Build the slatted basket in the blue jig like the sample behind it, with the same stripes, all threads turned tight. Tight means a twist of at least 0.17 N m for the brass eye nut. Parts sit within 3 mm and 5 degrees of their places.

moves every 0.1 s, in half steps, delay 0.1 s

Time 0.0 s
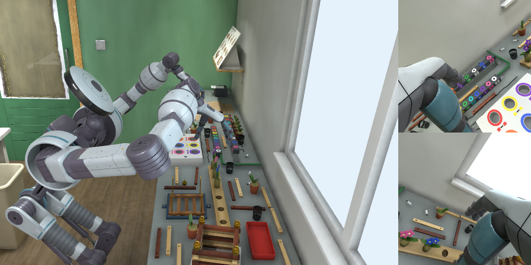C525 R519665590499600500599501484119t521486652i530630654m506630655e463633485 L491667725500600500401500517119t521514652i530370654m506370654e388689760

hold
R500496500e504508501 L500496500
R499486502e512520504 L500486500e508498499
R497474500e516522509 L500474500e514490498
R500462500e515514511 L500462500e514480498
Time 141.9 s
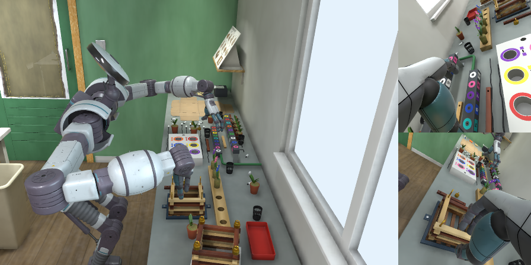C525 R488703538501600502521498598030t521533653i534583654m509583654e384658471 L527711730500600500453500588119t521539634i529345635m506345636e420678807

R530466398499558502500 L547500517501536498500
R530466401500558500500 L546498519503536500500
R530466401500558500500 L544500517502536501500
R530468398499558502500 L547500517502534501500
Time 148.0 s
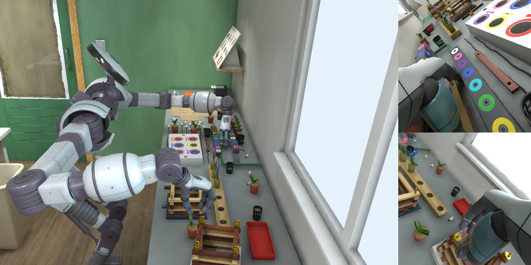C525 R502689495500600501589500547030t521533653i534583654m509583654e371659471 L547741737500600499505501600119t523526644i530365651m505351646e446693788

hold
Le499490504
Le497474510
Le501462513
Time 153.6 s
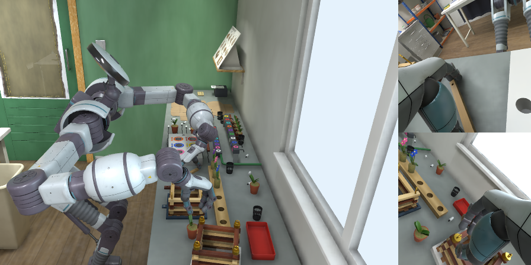C525 R502689495500600501589500547030t521533653i534583654m509583654e371659471 L492742637499600500574501567119t524535640i530359645m506351641e481669755

Lt499503495i500488491m500493496
L499492502t504501500i499496499m500497500
L500460503t503499501i499501503e500472503
L503424502m500501501e500454503
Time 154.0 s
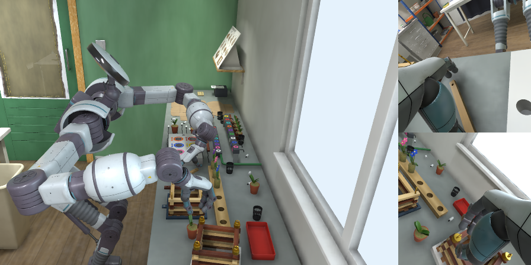C525 R502689495500600501589500547030t521533653i534583654m509583654e371659471 L492740637500600500574500567119t521540634i530343634m506344635e481669755

L503406502501498498500e498448506
L502404504e497452508
L502404504e498452503
L502410504502500501500e498452499
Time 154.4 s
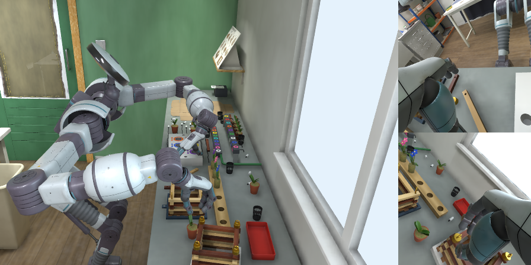C525 R502689495500600501589500547030t521533653i534583654m509583654e371659471 L493720638501600501573499568119t521539634i530345635m506344636e481658757

L502444501
L500482500
hold
hold
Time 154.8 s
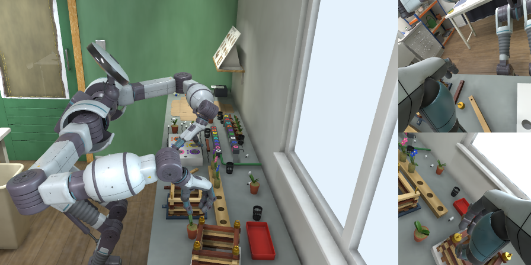C525 R502689495500600501589500547030t521533653i534583654m509583654e371659471 L493710638501600501573498568119t521539634i530345635m506344636e480652757

hold
L500500500
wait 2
Re500484500
Re496478502
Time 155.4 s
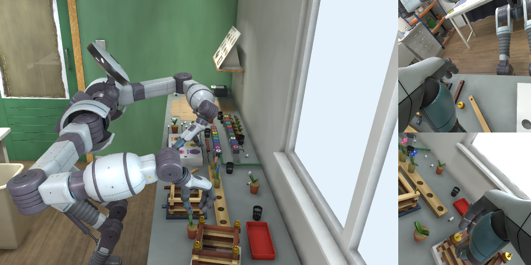C525 R502689495500600501589500547030t521533653i534583654m509583654e371659471 L493711638501600501573498568119t521539634i530345635m506344636e480652757

hold
Re499480502
hold
Re494484501
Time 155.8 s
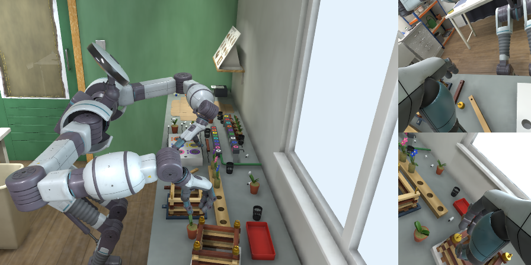C525 R502689495500600501588500547030t521533653i534583654m509583654e371655471 L493711638501600501573498568119t521539634i530345635m506344636e480652757

Re496478502
hold
Re499482502
R501498498498500499500
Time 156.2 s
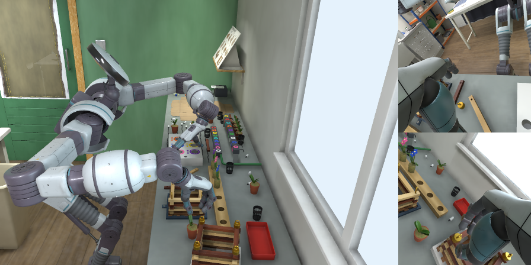C525 R502690495500600501588500547030t521533653i534583654m509583654e370651471 L493711638501600501573498568119t522539634i530345635m506344636e481652757

Re496478502
Re493476502
Re498474503
Re498478503
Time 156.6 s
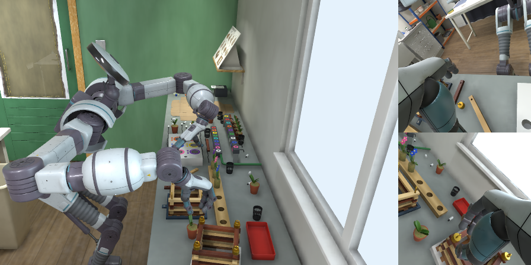C525 R502689495500600500589500547030t521533653i534583654m509583654e369647472 L493711638501600501573498568119t521539634i530345635m506344636e480652757

Re498478503
R498498499e498478503
Re499474504
Re496472505
